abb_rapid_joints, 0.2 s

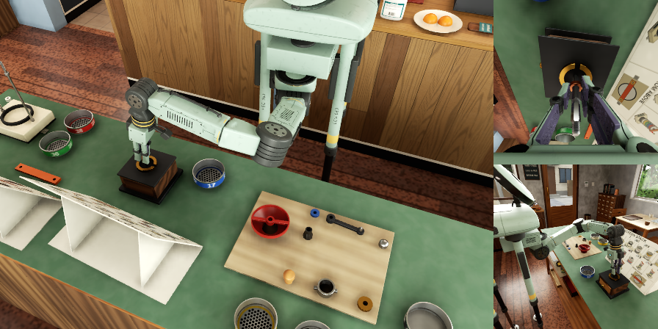R joints -9 107 75 99 -108 -89 -7, 576 -385 934, 1 -21 -98, 100 4 0, 19. Torso joints 561. Base. Camera 1274 217 1812, -63 -24 -74, -33 94 -2
MoveAbsJ [-8.8,106.8,75.1,99.5,-107.6,-89.2,-7.1], vmax, fine, tool0;
g_MoveTo 18.8;
Set_torso [561.2];
Set_base [0.0,0.0,0.0];

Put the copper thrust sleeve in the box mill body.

MoveAbsJ [-9.3,106.0,76.3,100.8,-106.7,-87.8,-7.4], vmax, fine, tool0;
g_MoveTo 12.8;
Set_base [-0.2,0.0,0.0];
